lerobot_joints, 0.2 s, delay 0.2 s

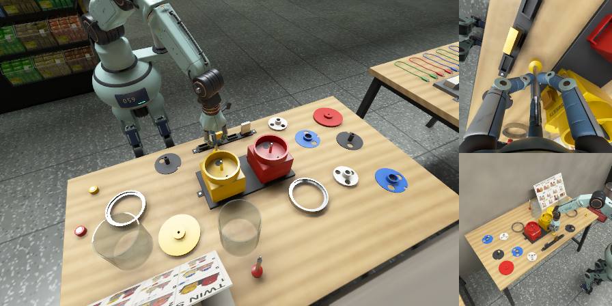R joints -26 50 78 -4 46 28, 526 264 92, 0 1 -100, 100 0 0, 5, tips 0 -10 146, 9 5 146, -9 6 146. Torso joints 291. Base. Camera 1110 97 718, -61 23 -76, 39 92 -3
{"j1.pos": -25.6, "j2.pos": 49.7, "j3.pos": 78.1, "j4.pos": -3.8, "j5.pos": 45.9, "j6.pos": 28.3, "grip.pos": 3, "thumb_x.pos": 0.0, "thumb_y.pos": -9.6, "thumb_z.pos": 146.0, "index_x.pos": 9.4, "index_y.pos": 5.4, "index_z.pos": 146.3, "middle_x.pos": -9.4, "middle_y.pos": 5.6, "middle_z.pos": 146.1, "t1.pos": 290.7, "forward.pos": 0.0, "left.pos": 0.0, "turn_left.pos": 0.0}

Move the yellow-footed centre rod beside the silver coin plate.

{"j1.pos": -25.6, "j2.pos": 50.2, "j3.pos": 78.7, "j4.pos": -3.6, "j5.pos": 44.3, "j6.pos": 28.1, "grip.pos": 0, "thumb_x.pos": 0.0, "thumb_y.pos": -1.6, "thumb_z.pos": 142.0, "index_x.pos": -0.6, "index_y.pos": -0.6, "index_z.pos": 140.3, "middle_x.pos": 0.6, "middle_y.pos": -0.4, "middle_z.pos": 140.1, "t1.pos": 290.7, "forward.pos": 0.1, "left.pos": 0.0, "turn_left.pos": 0.0}
